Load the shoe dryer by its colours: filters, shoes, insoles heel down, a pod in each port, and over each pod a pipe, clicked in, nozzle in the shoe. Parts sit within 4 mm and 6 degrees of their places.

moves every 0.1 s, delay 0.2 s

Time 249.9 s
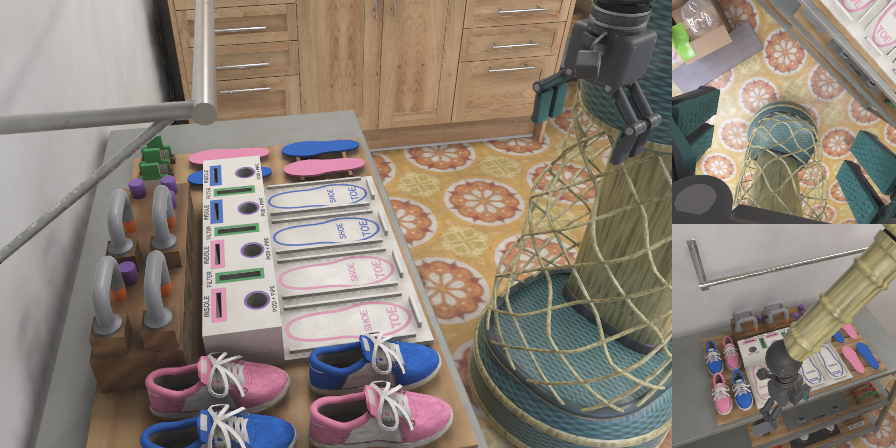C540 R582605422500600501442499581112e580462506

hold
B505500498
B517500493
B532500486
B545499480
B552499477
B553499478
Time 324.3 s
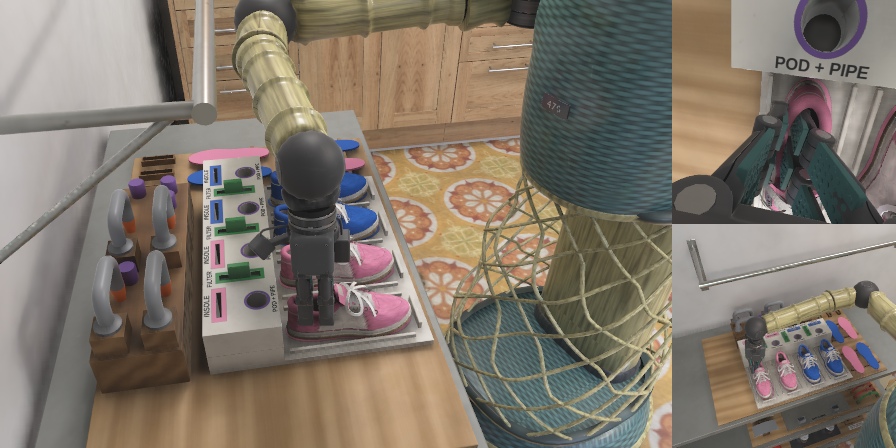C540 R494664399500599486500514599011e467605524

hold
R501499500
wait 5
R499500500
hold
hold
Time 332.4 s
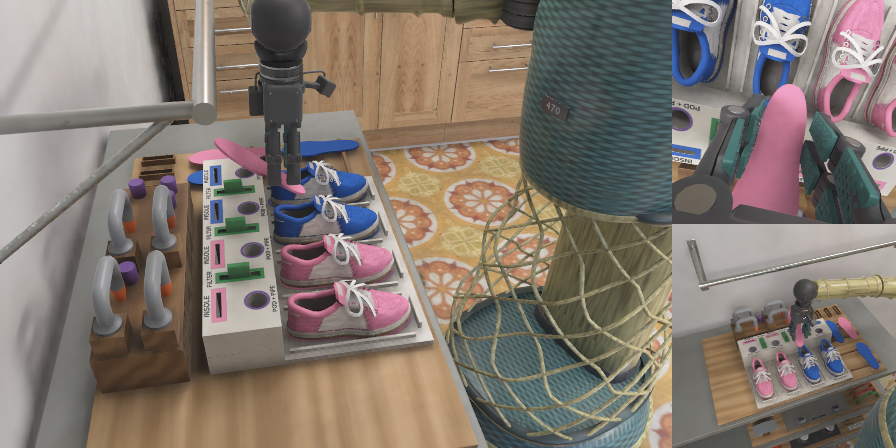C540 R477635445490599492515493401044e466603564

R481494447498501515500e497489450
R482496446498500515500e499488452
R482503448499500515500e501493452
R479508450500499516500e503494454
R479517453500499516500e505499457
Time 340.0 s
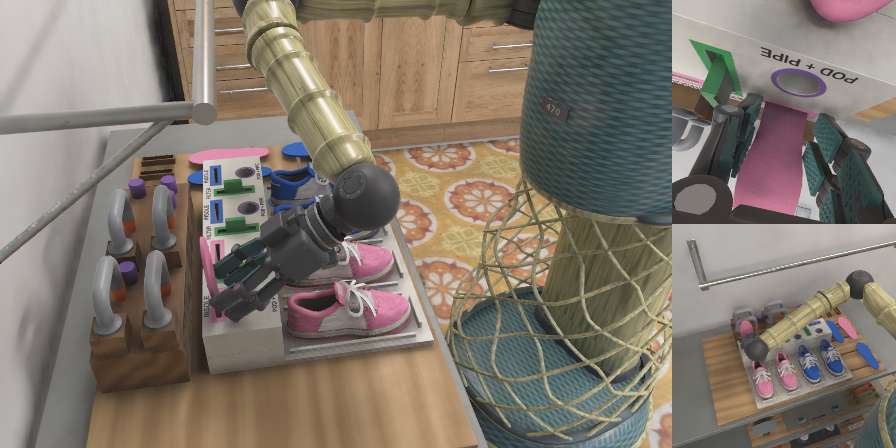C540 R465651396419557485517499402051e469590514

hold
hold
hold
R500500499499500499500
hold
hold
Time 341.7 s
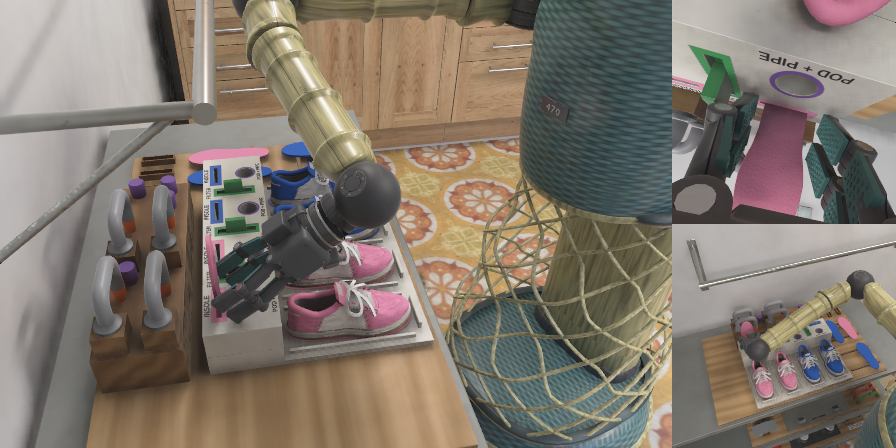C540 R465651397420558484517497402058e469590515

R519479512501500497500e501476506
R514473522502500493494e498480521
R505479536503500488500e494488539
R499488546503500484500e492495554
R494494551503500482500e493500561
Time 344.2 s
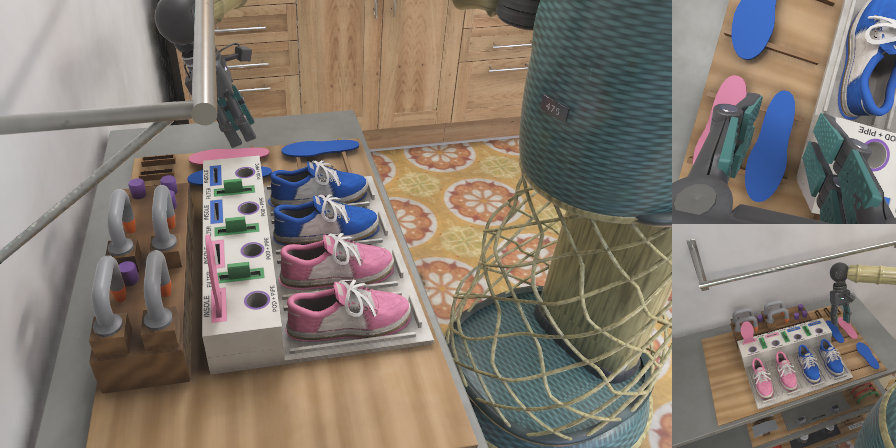C540 R451654512539592505517498402052e484596616

R495520522503500489500
R498511512502500494500
hold
hold
hold
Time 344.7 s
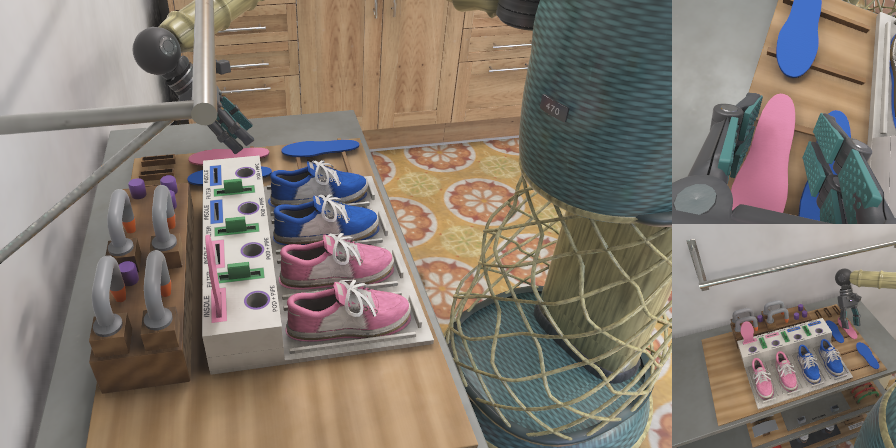C540 R448665525557581510517500401052e484599616

hold
hold
R500508500e501505501
R500516501500500501500e501508501
R500519502
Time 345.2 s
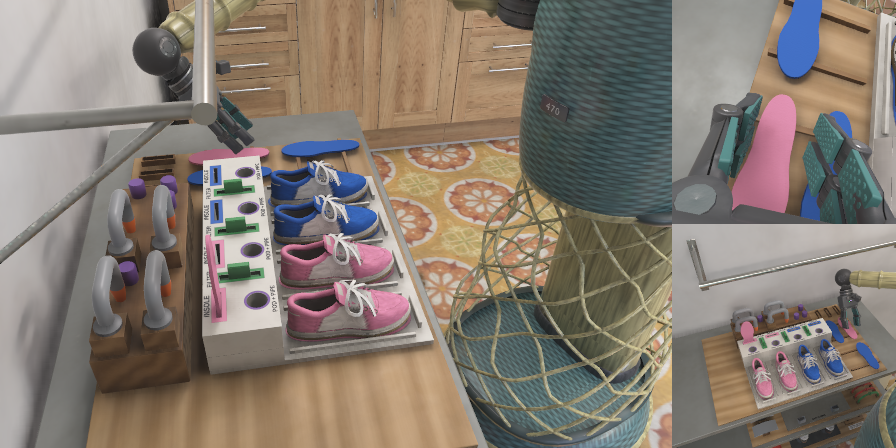C540 R448666525557582510517500401052e484600616

R499516501
R500510500
hold
hold
R501499499500500501489
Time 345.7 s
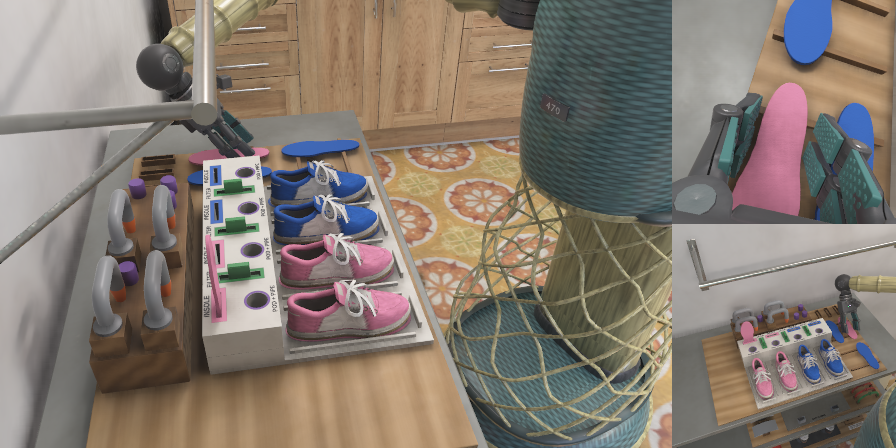C540 R448673525556582510517500401052e484602615

R501499499
hold
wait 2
R500499500500500500496
hold
hold
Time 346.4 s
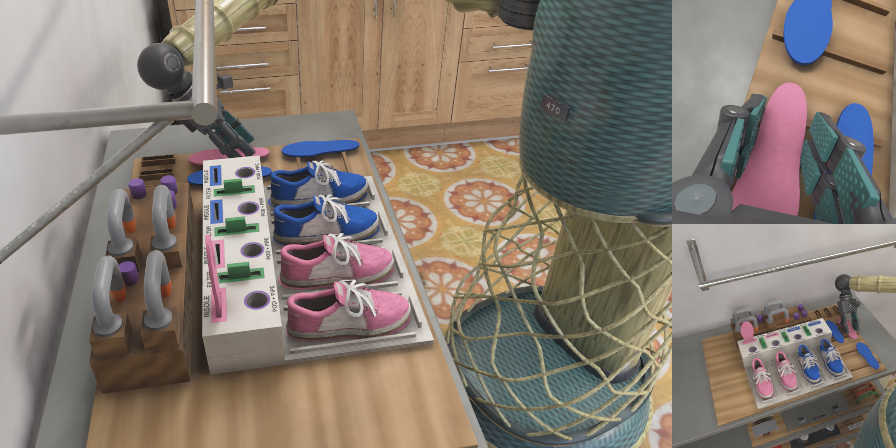C540 R448673525556582510517500401045e484602616

hold
R501487499
R502474497
R506465486498500506500
R512462474496500511500e503489505
R516463464496500515500e501490501
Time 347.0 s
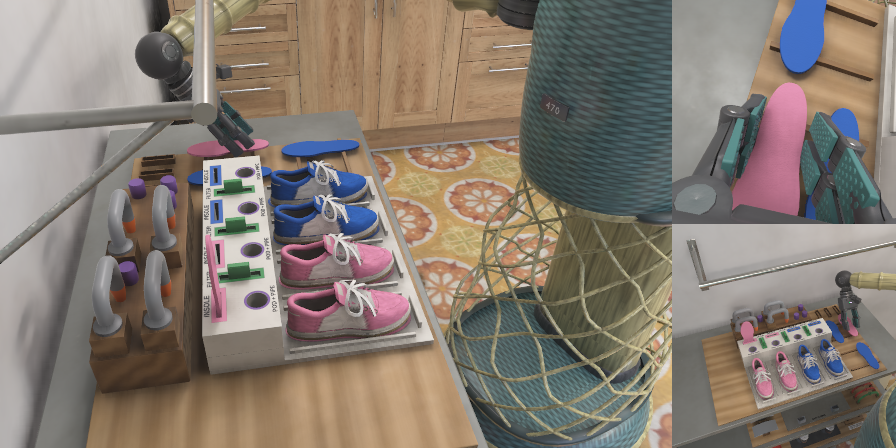C540 R449664523553584509517499401045e485598617

R517467459496500516500e497490495
R517472454496499517500
R516476452496500518500
R515482449497500518500
R512487448497501518500e485491472
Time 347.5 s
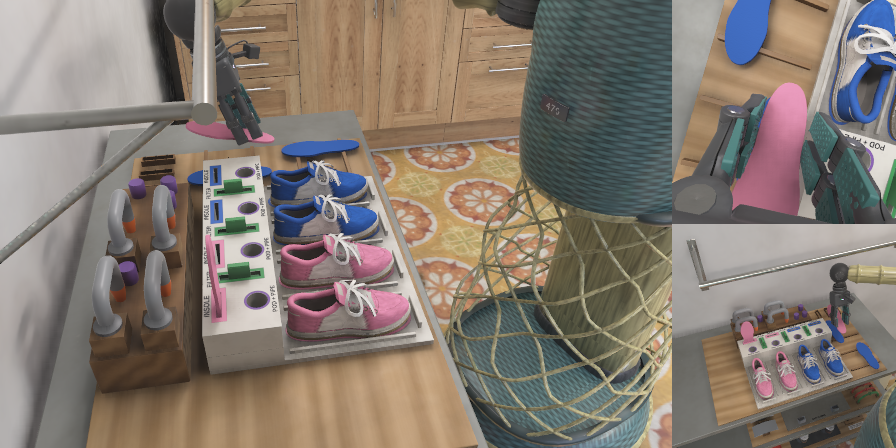C540 R458647500524597502519497402045e483592613

R508490446497501518500e483493467
R504490445497501518500e482490462
R501487444497501517500e482487457
R498485445497501516500e484487455
R495484446497500516500e486485454
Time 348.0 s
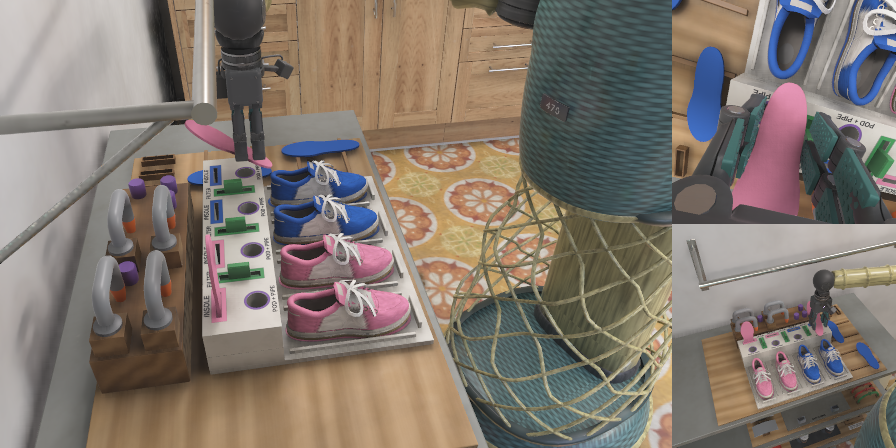C540 R461640472492600497518498402045e474586593

R493485447498500516500e487487451
R492486446498501516500e489487449
R491491445497501516500e491489448
R490502446498500517500e493494448
R488512449499500517500e494498449
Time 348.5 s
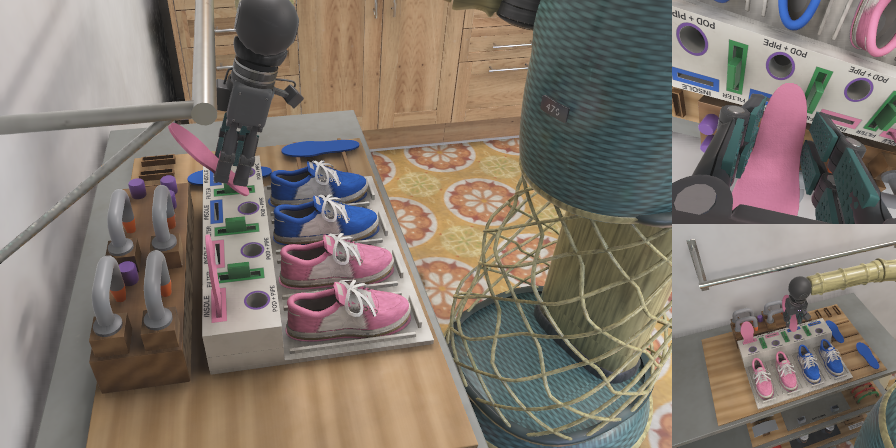C540 R458633442463593492517498402045e468579566

R490519459499499515500e496504457
R492519471499499512500e497507470
R495514486
R497506496500500502500
hold
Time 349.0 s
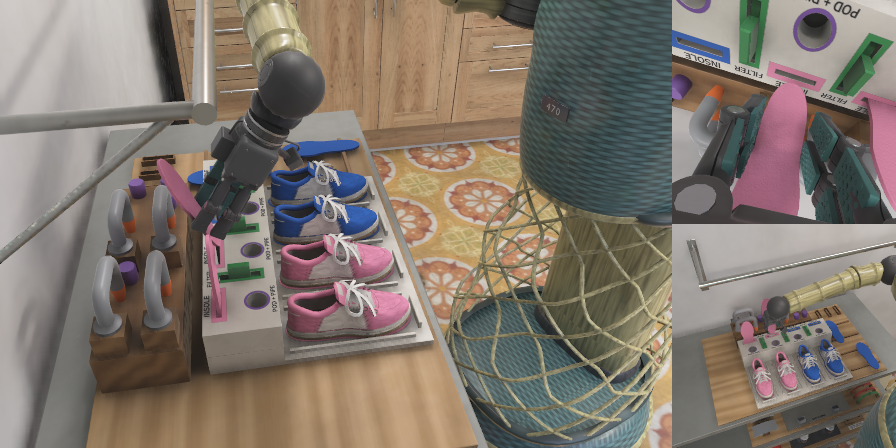C540 R455640423444582490518501402045e466580546

hold
R501504501499501501500
R502508502498501501500
R501508501
R500506500
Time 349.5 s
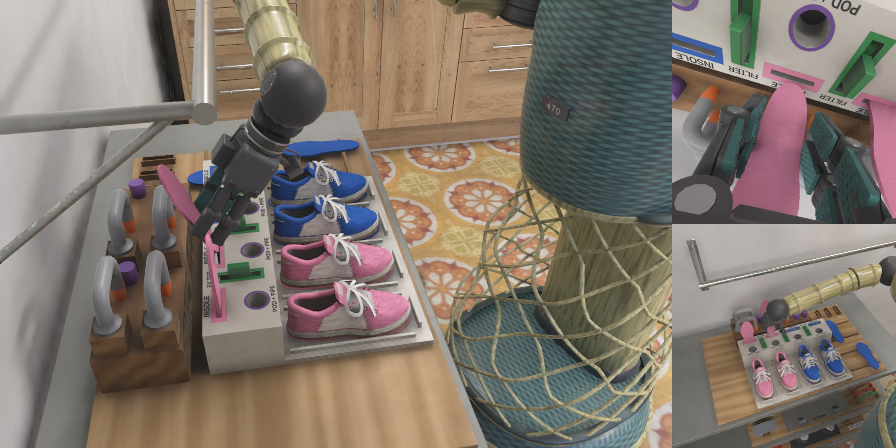C540 R455642423442581489518499402045e466581547

R500504500500500503500
R500503500499500506500
R504504501498500511500e500503497
R508505502498500516500e500504492
R510507502498500518500e500504488
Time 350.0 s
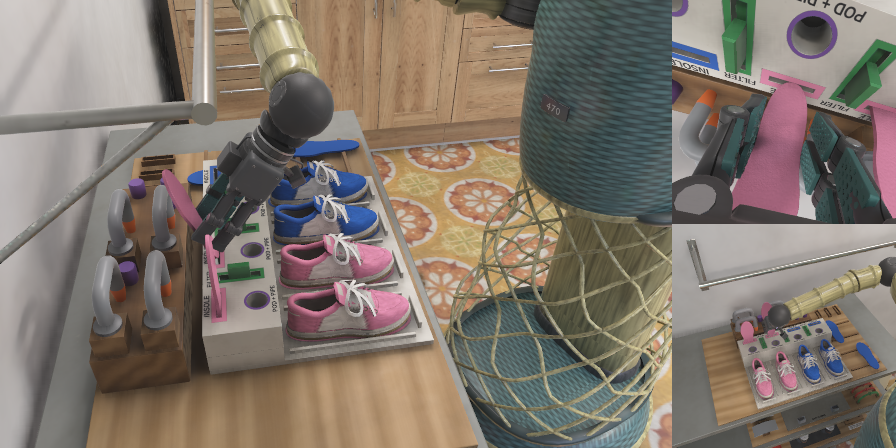C540 R455644423436575487518499402045e466581546

R509507501498501517500e499503489
R506505501498501511500
hold
hold
R501504499
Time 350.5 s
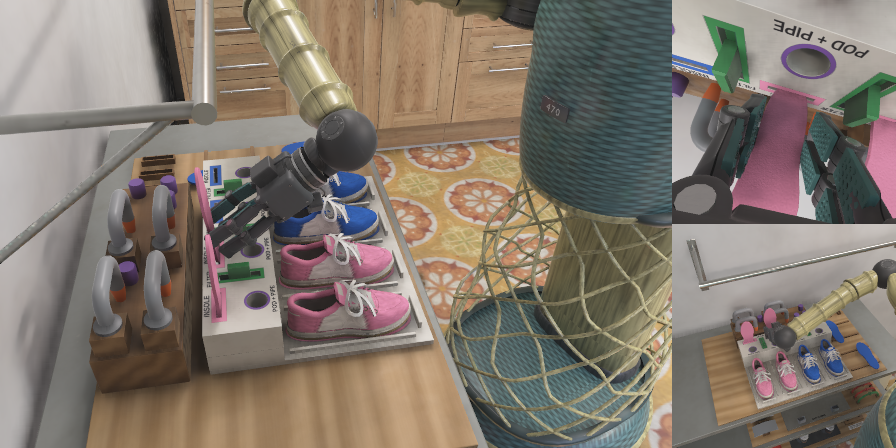C540 R459647424420558485517499401045e466583542

R502508499500500501500
R502509500500500502500
R502508500500499502510
R501505500500499501509
R500501500500500500500
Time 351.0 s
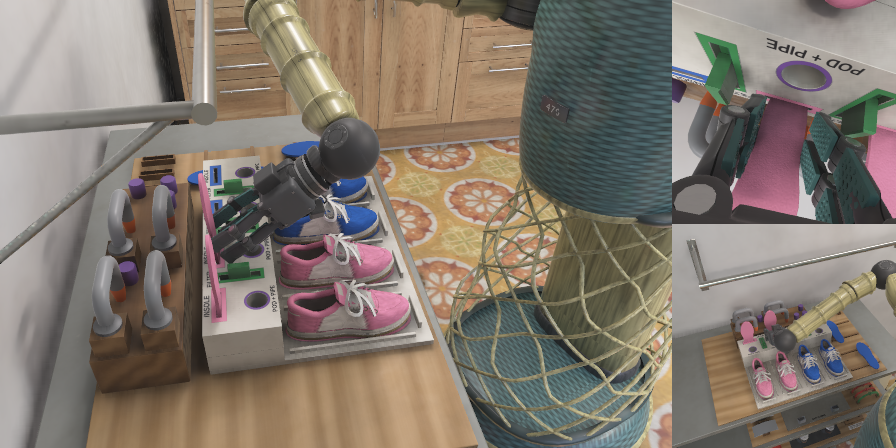C540 R459651424419556485518499402045e465584541

R500499500
hold
R501500500500500500496
hold
hold
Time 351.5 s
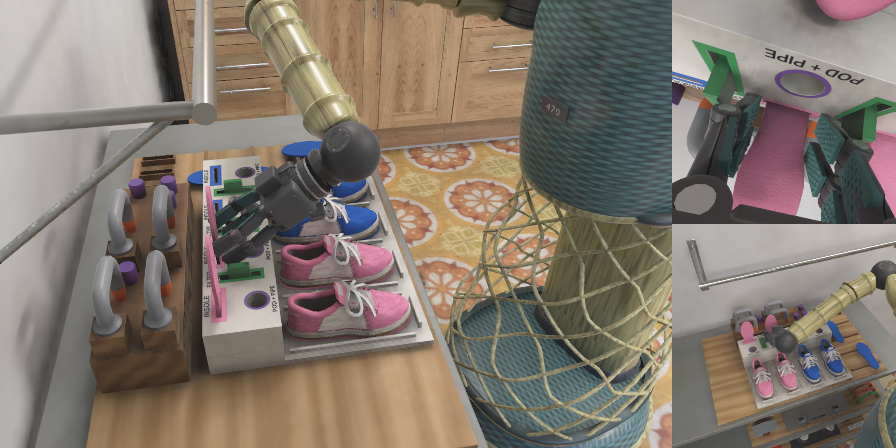C540 R459651424419556485518499402053e465584541

R500500499
R500500499500500500497
hold
R500500500
Re500503500
R500500499
R499500499501500500500
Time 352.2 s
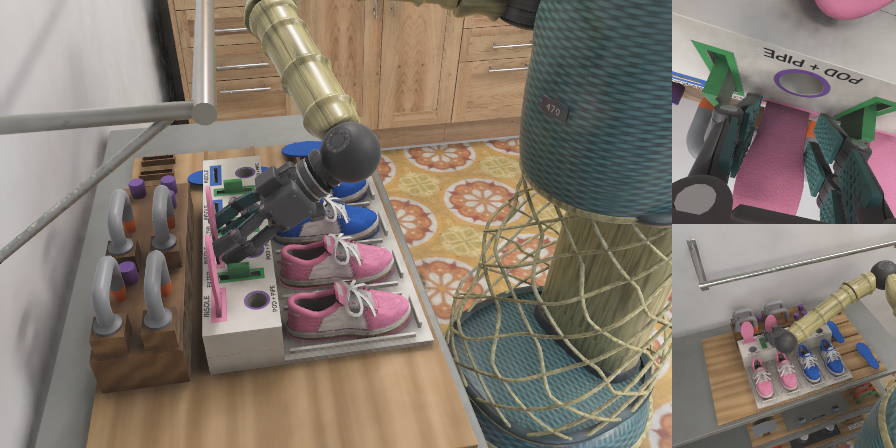C540 R459651424419556485517499402052e465585541

hold
R500500499
hold
hold
R500500500500500500506
hold
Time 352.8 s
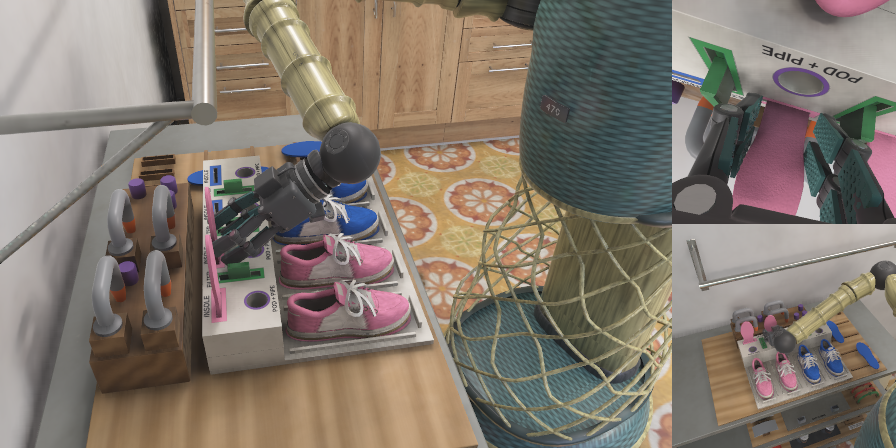C540 R459651424419556486517500402052e466584540

hold
hold
hold
hold
R501499499
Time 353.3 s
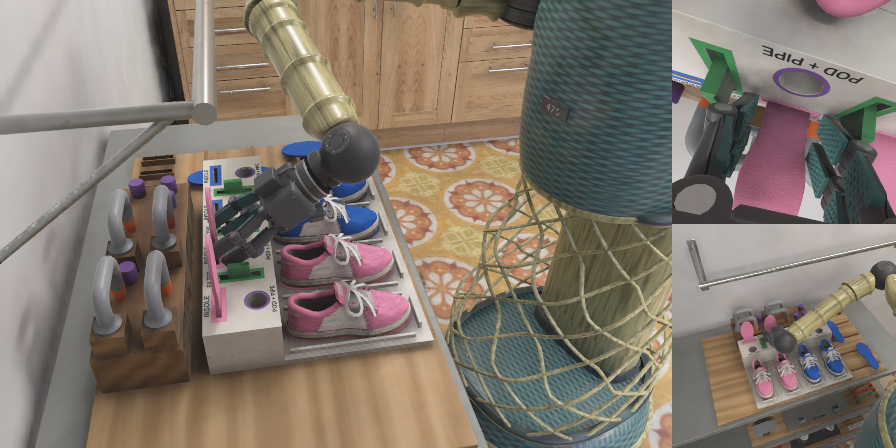C540 R459651424419556485517500402058e465584540

R501499499499500500491
hold
R501500500
hold
hold
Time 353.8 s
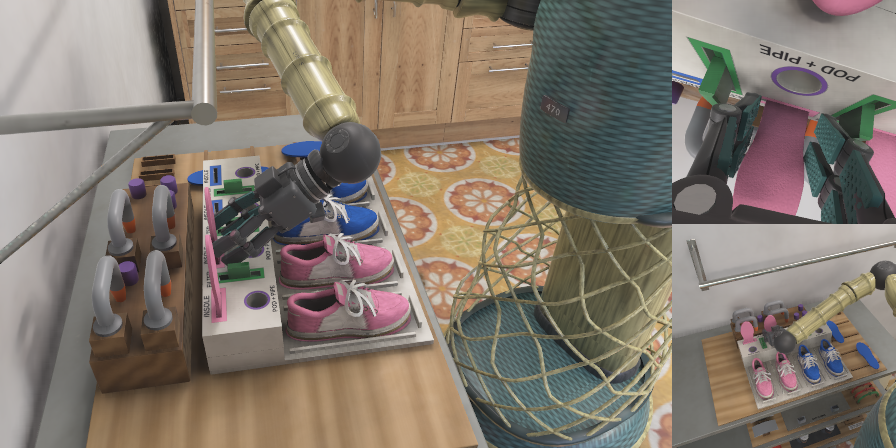C540 R459651423419556485517499402052e465584540

hold
R500500500500500499510
R500500500500500499506
hold
hold
hold
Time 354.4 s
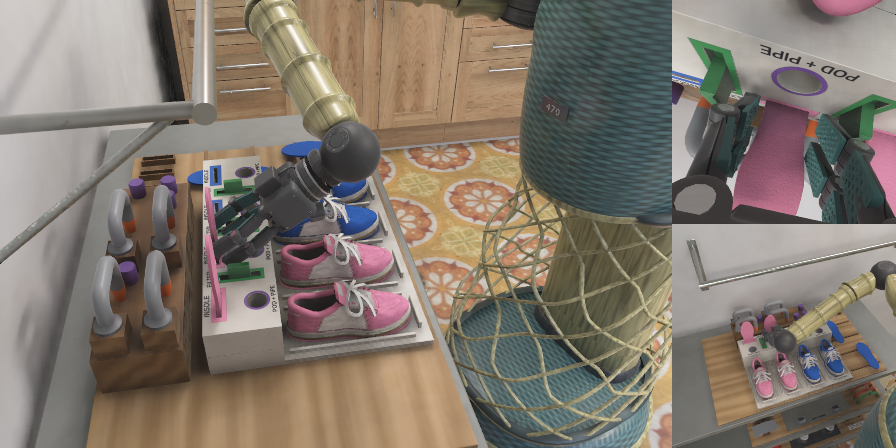C540 R459651423419557485517499402058e465584540

hold
hold
R500500500500500500491
hold
hold
hold
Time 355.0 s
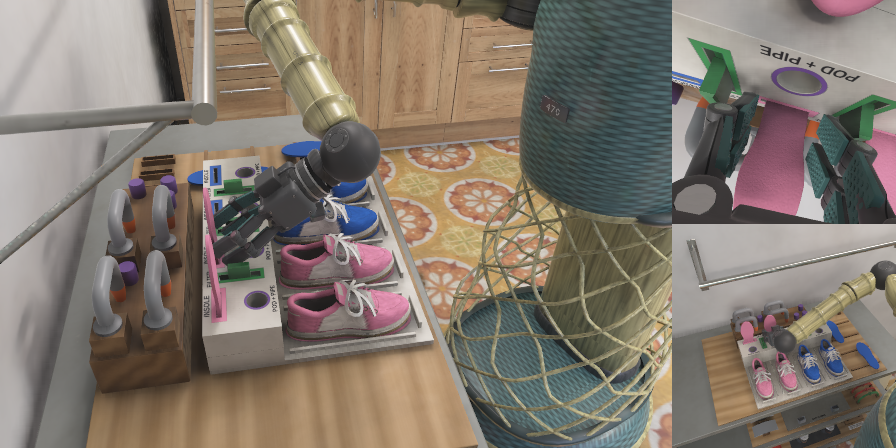C540 R459651423419557485517499402053e465584540

hold
hold
R501500499500500500506
hold
hold
hold
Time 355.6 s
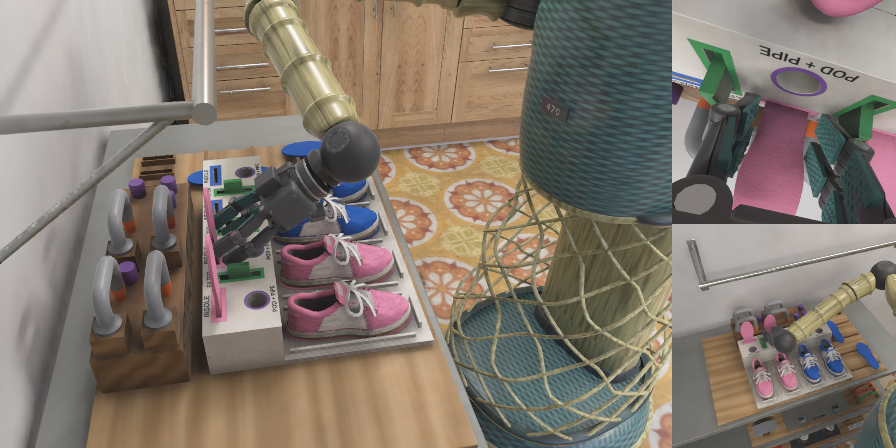C540 R460651423419557485517499402058e465584540

hold
hold
hold
R500499500500500500492
hold
hold
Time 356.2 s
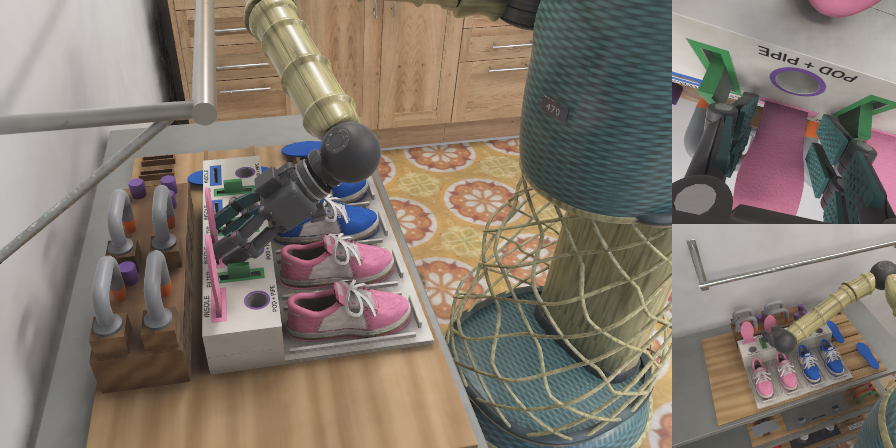C540 R460651423419557485517499402055e465584540

hold
hold
R500500500500500500497
hold
hold
R501500500500500500506
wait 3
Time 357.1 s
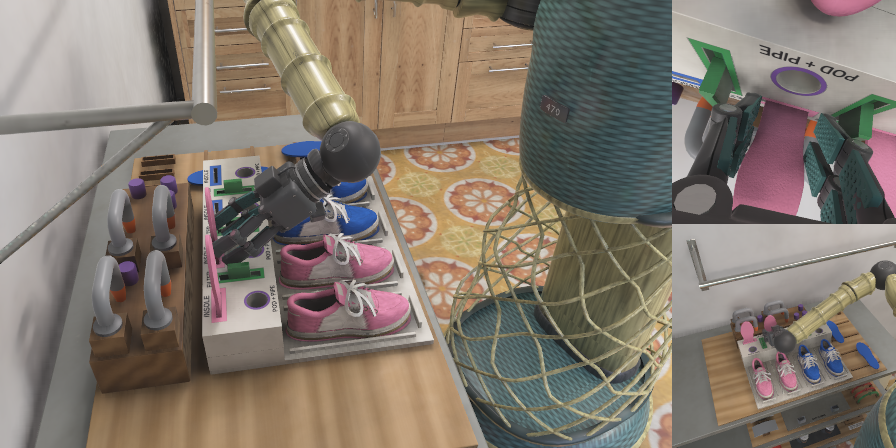C540 R460651423419557485517499402058e466584540

hold
hold
hold
R500499499500500500491
hold
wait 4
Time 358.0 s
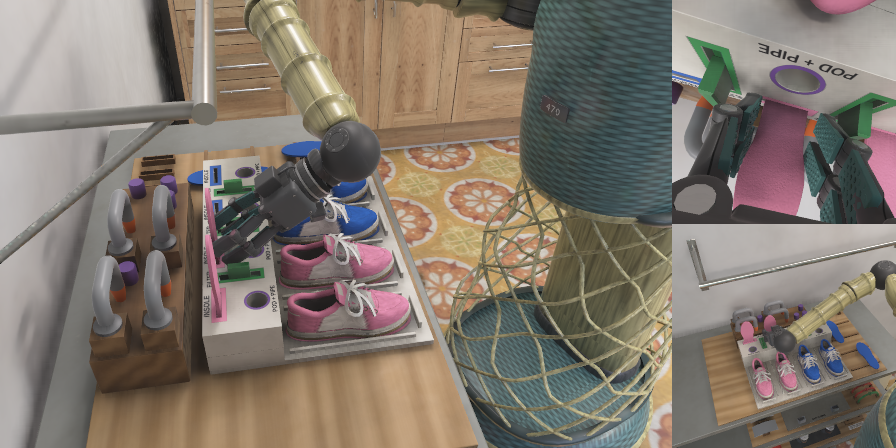C540 R460651423419557485517499402052e466584540

R500500501499500500500
R500500501498500500500
R500500501498500500500e499506505
R500500500e499505503
hold
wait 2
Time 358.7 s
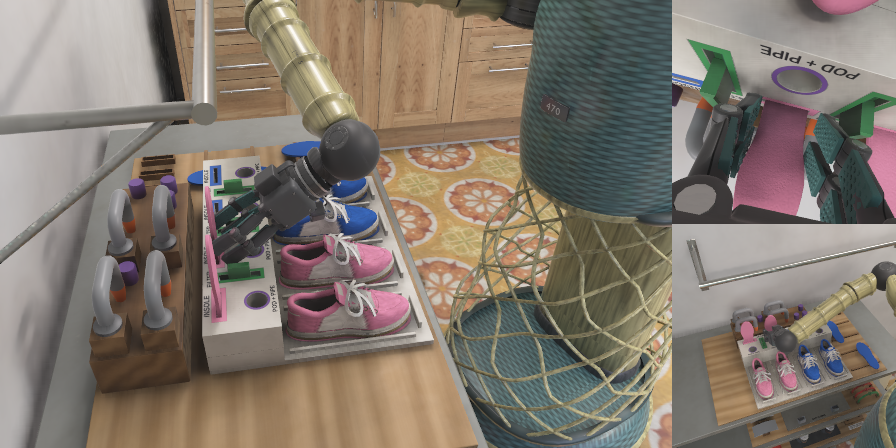C540 R459651424419556484517496402052e465586542

hold
R500500500500500500510
R500500500500500500506
hold
hold
hold
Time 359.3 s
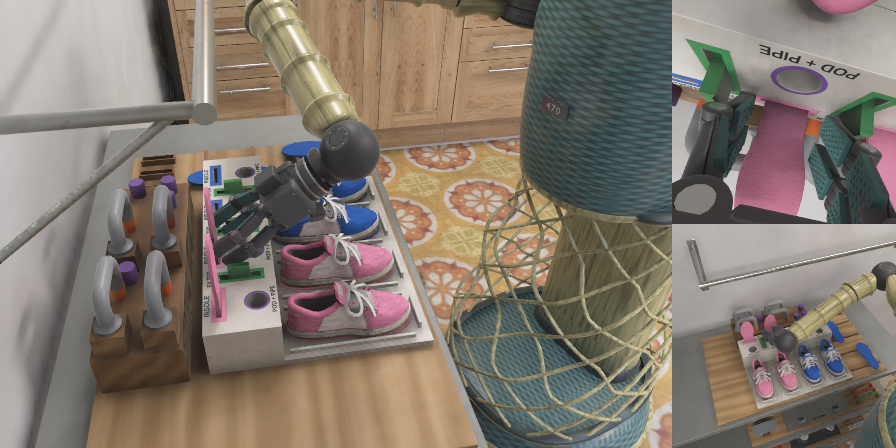C540 R459651424419556483517496402059e465586542

hold
R501500499500500500491
hold
R500500500
R500500500
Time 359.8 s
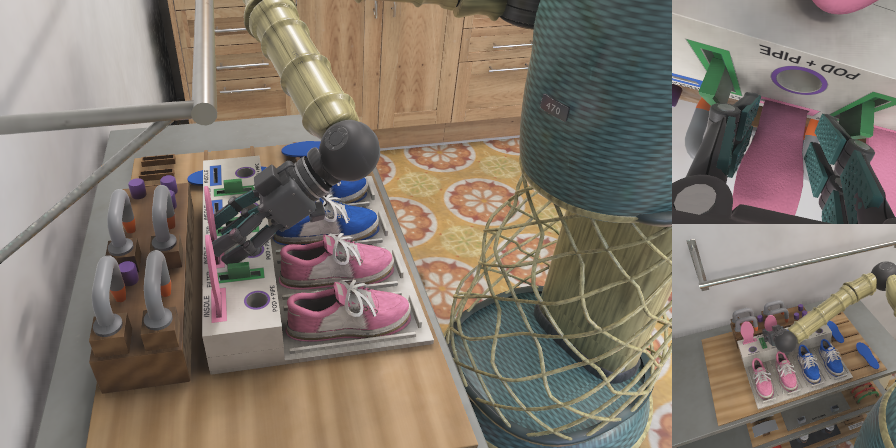C540 R459651423419556483517496402052e465586541

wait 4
R500500499
hold
hold
hold
R500500500500500500506
hold
hold
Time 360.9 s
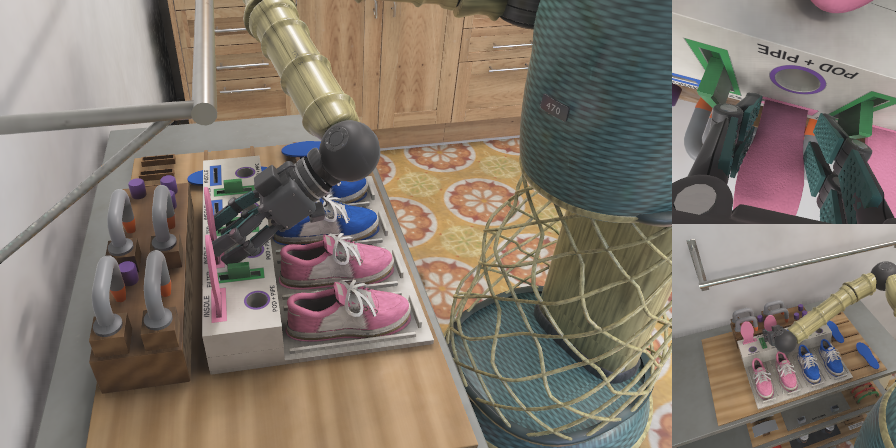C540 R459651423419556484517496402052e465586541

hold
hold
hold
R510495501
R519489504500500499500
R519479512501500495500e501489512
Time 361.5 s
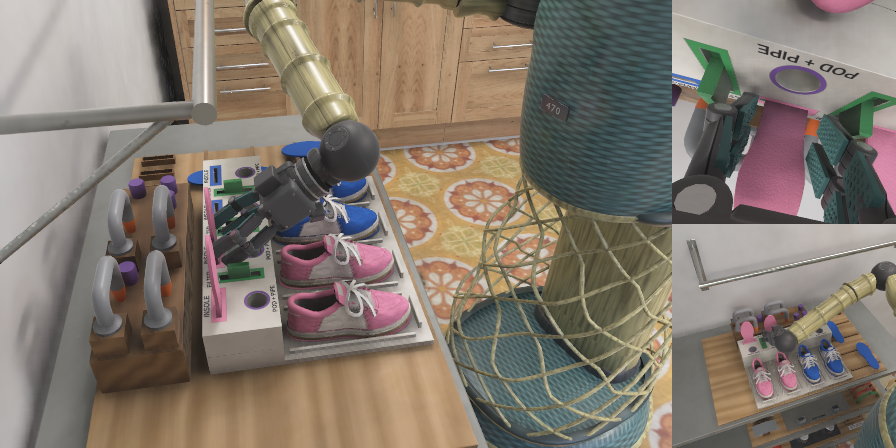C540 R461650424419557484517496402059e465585541

R512473522503500491494e502487527
R503479533503500486500e503489541
R498490540503500483500e504494551
R494497544503500481500e506499556
R493502545503500480500e508505557
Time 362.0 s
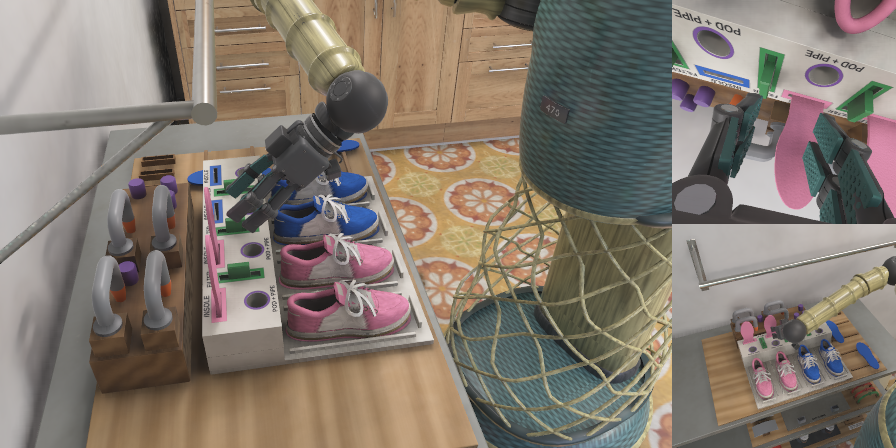C540 R466640437431571486517497402052e466579557

R492503545503501481500e510505553
R492504545503501481500e512505550
R491504545503500481500e513508548
R491504545503500481500e514508545
R491505545503501481500e515507542
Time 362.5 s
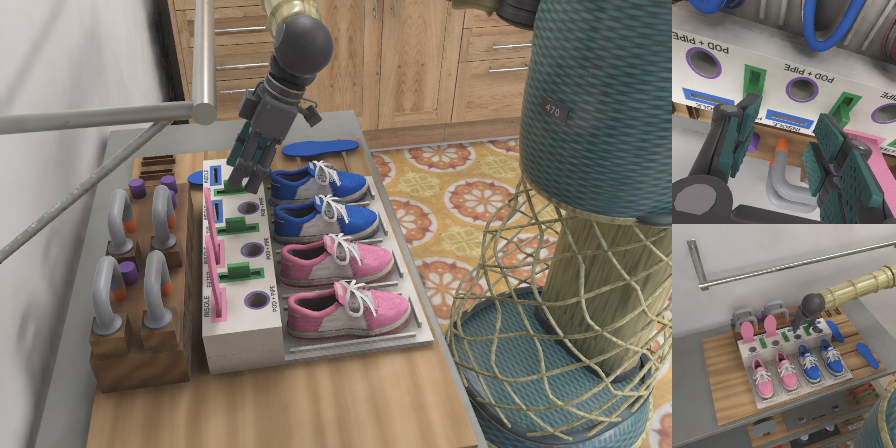C540 R461642461460591491516498401052e472583586

R491504544503501481500e515507538
R492504543503501481500e514507532
R492505544504501481500e513508528
R492506543504500481500e512510525
R492506541504500482500
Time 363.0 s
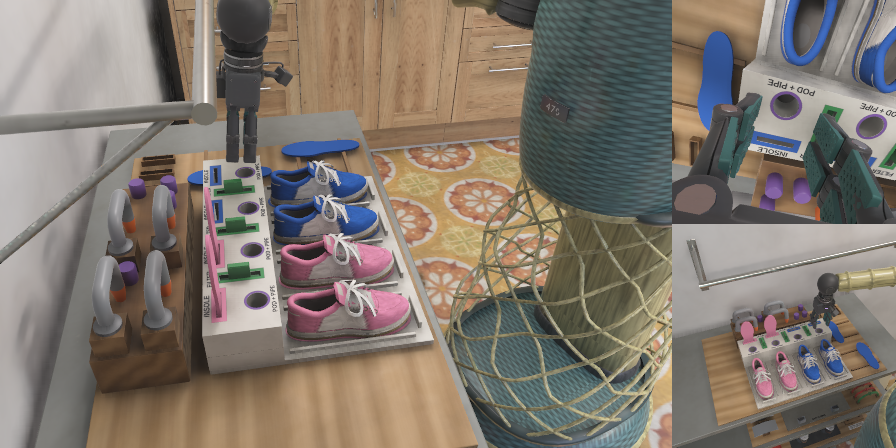C540 R456645486494600498514499401053e479587606

R492508538504500482500
R493510535504500482500
R494515528504500481500
R496519520503499481500
R498525508503498482500e492514488
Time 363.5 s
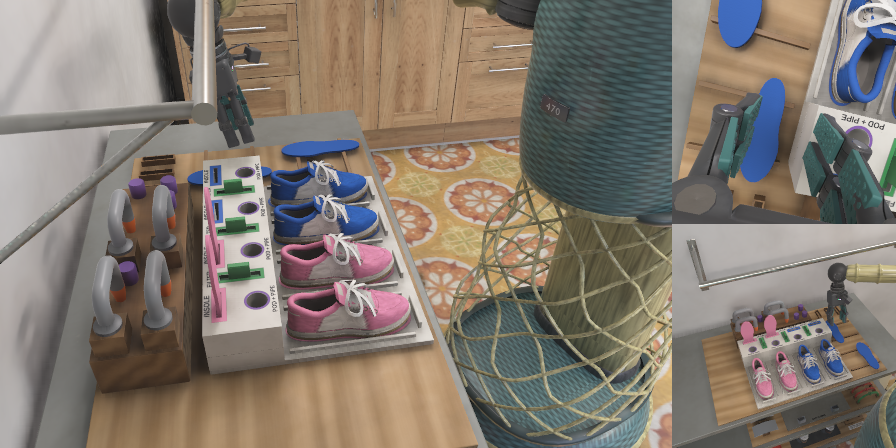C540 R452651505528596504514500401052e483590613

R499528499503498483500e487517479
R500526494502498485500
R501520494501498489500
R502511496501499494500
R501503498
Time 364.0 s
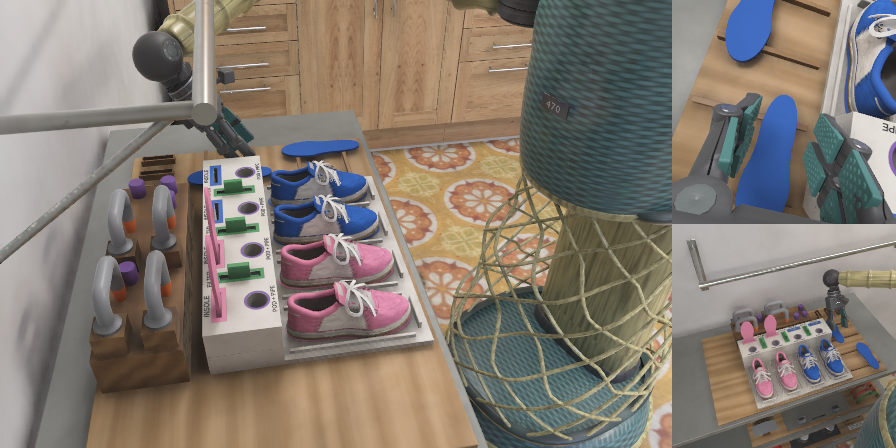C540 R452664506555583510518500402052e478598605

hold
hold
hold
R500507500
R499515501
R499518502
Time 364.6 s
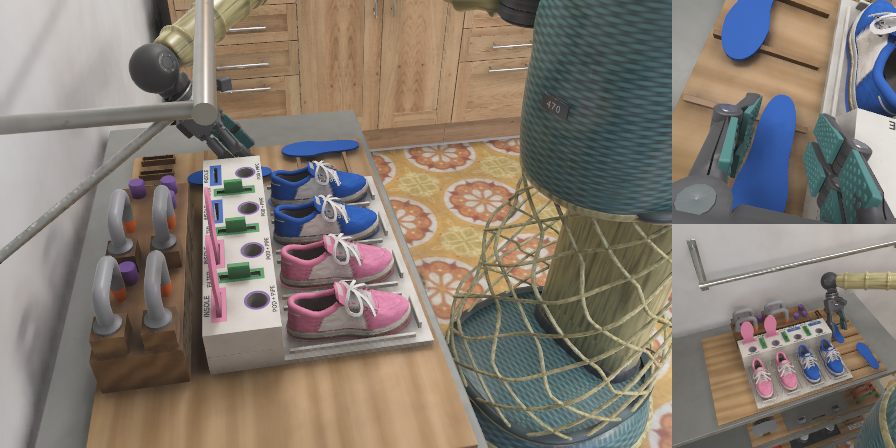C540 R452665506556582510518500402052e477598603

R500517501
R500510501
R500503500
hold
R501499499500500501489
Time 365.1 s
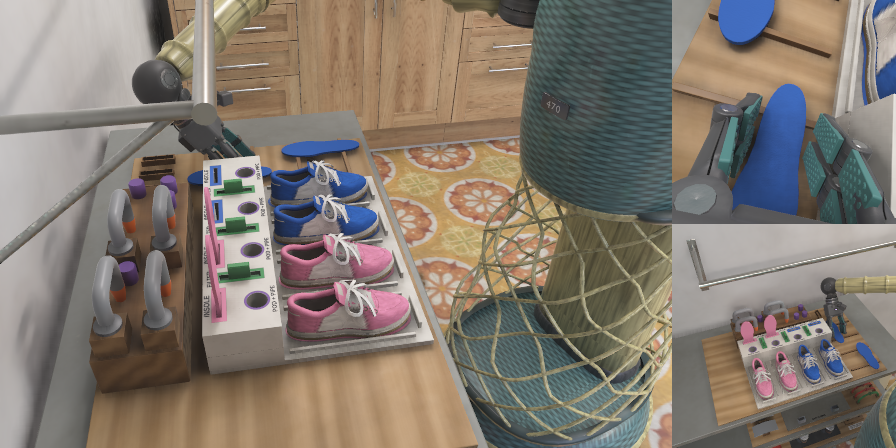C540 R451673507557582510518500402053e477600603

hold
hold
hold
hold
R501500500500500500496
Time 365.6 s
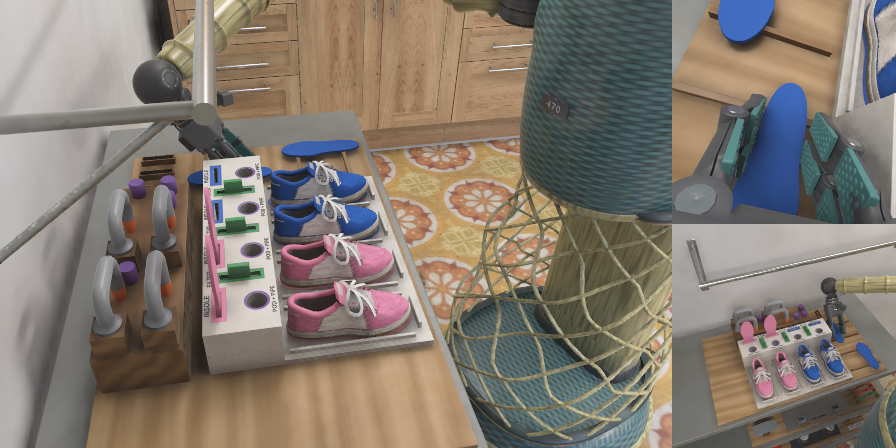C540 R451673507556582510518500402045e477600603

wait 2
R500487500
R501474500e503494505
R504464502497501507500e508490517
R508462503495502513500
R511462499495502516500
R512465493496501518500
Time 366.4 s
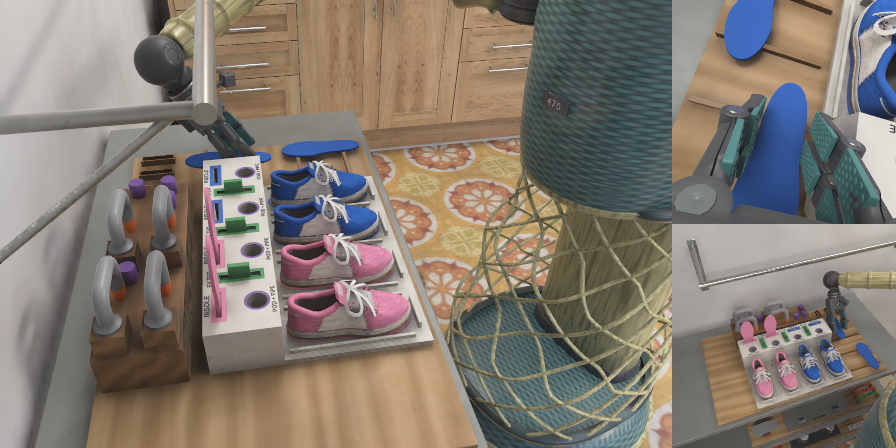C540 R453660508548588506516498401045e481595610

R512472484497500518500
R511478477497500518500e502492502
R509483471497500518500e497493495
R507487467497500518500e494493489
R503487463497501519500e491489483
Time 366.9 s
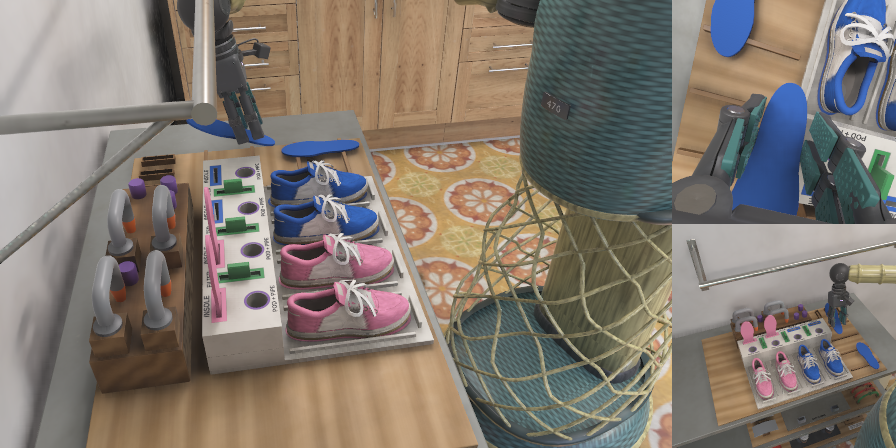C540 R458646498515599499517497401045e484589614

R501486459497501519500e488490477
R496479455497501519500e485486470
R493480454497501519500e484486466
R490482453497500519500e484487462
R488488453497500519500e485489460
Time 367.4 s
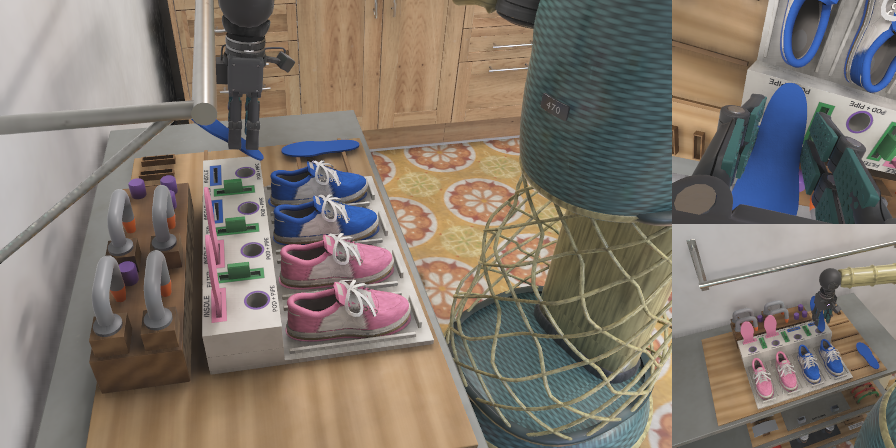C540 R458636476480598493516497401045e477582600

R485501456498500519500e486496460
R484512460499500519500e487501462
R486519469499500517500e490505468
R489518477499499514500e492506476
R494511488e496504487
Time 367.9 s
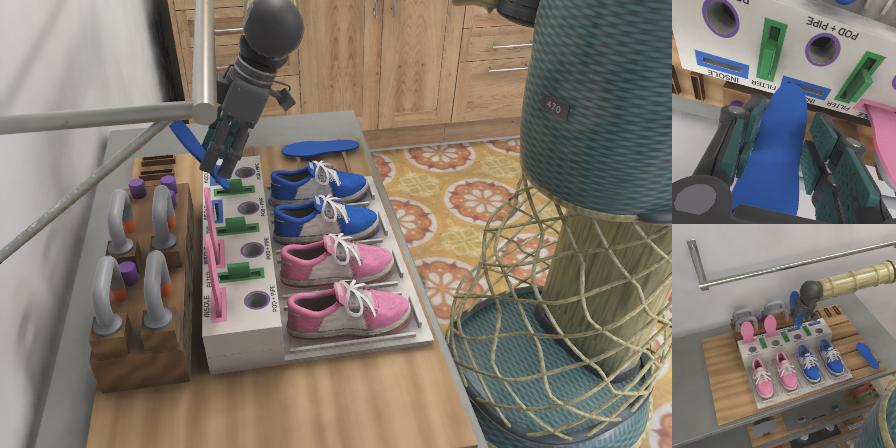C540 R451638454449586490517499402045e470580579

R498505496500500502500e499502496
hold
hold
R501504502500500501500
R502508503
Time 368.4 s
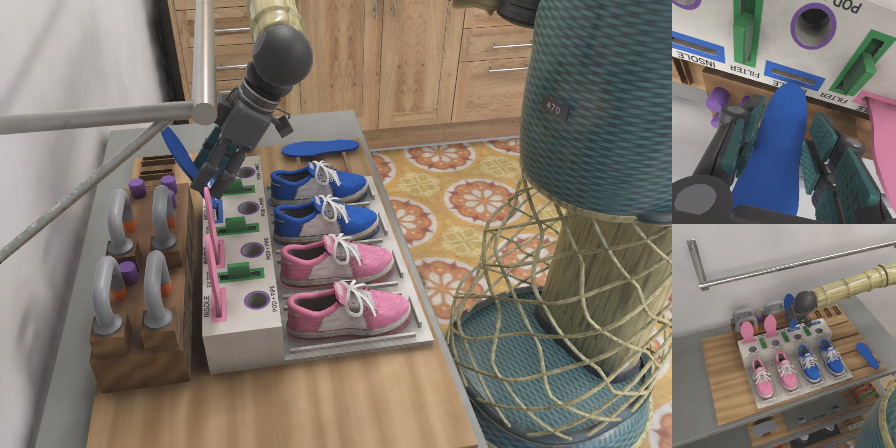C540 R449640450444582489518499402045e469581576

R502508503500501501500
R500506501500501501500
R500504499500500503500
R500503499499500506500
R504504501498500512500e499506499
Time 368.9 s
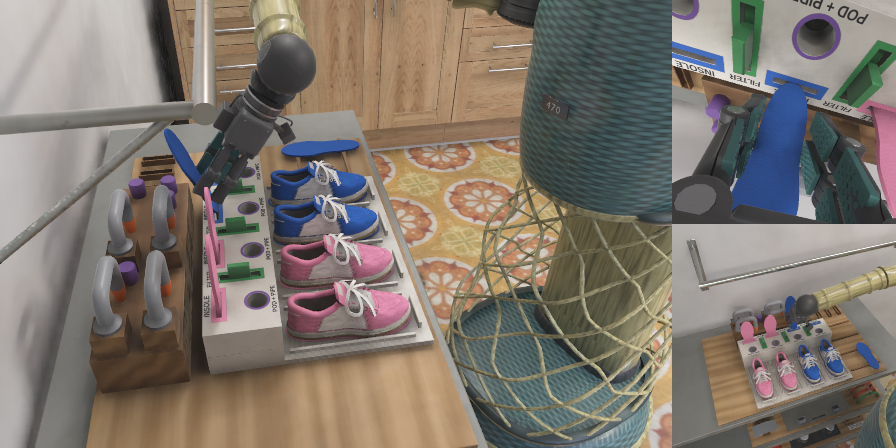C540 R449644451441580489517499402045e469582576

R508505502498500517500e498508497
R510507502498500518500e498509494
R510507501498500516500e497508493
R507505500498500510500
hold
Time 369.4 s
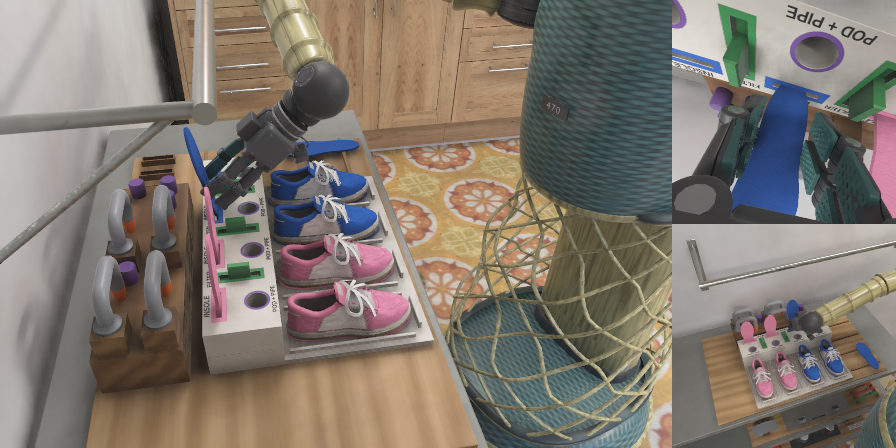C540 R453647452422561486518500402045e468586574

hold
hold
R501503500500500501500
R502507500
R502509500500500502500
R501508500500500502510
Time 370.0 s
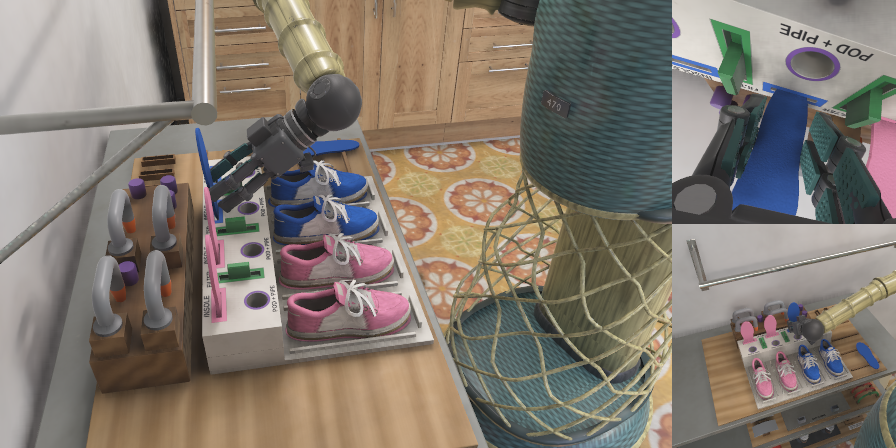C540 R454649452420558485518499402045e468587573

R501505500500500501509
hold
hold
R500500500500500500496
hold
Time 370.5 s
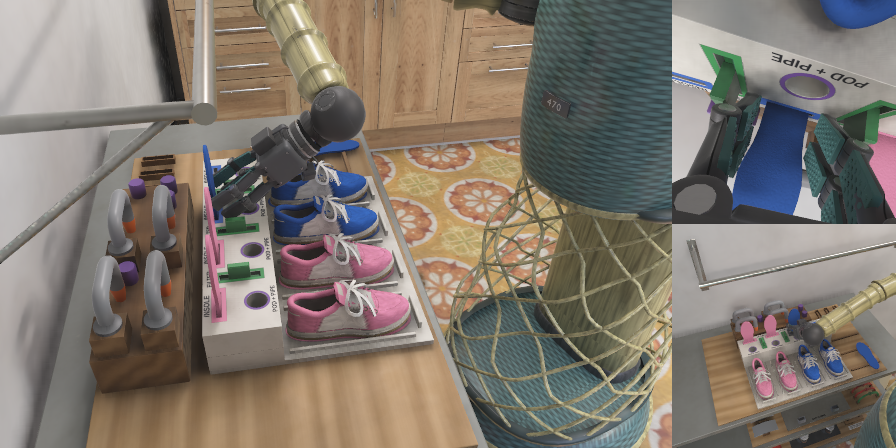C540 R455651452419556485518499402054e467588572

hold
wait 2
R500500500499500500500
hold
R500500500
hold
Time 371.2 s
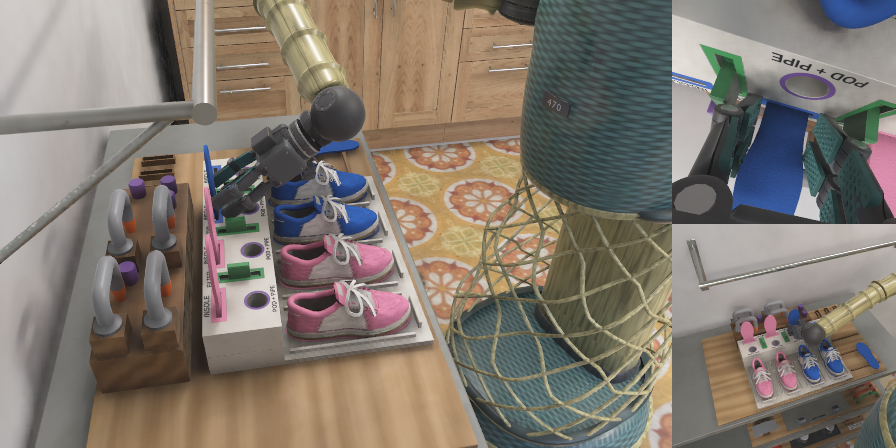C540 R454651452419556484518498402052e467588573

hold
R500500500500500500506
hold
hold
hold
hold
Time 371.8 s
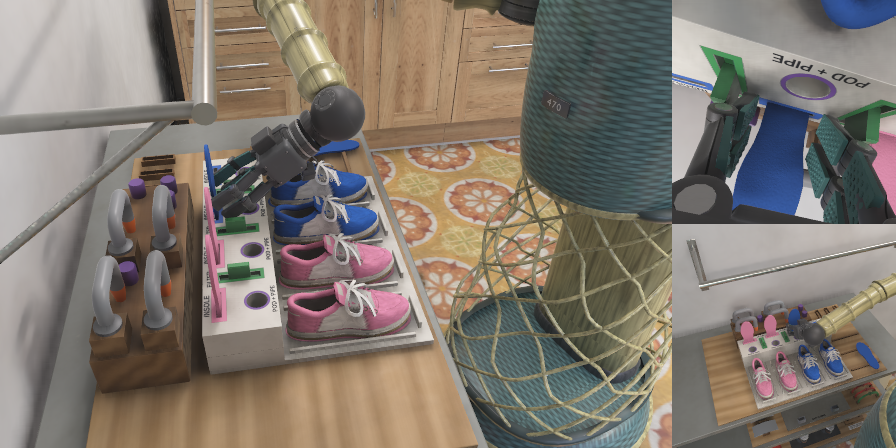C540 R454651452419556484518498402058e467588573

hold
R510495501e500500499
R519490504501500499500e501497501
R523483512501500495500e504492509
R522481520502500490494e506489522
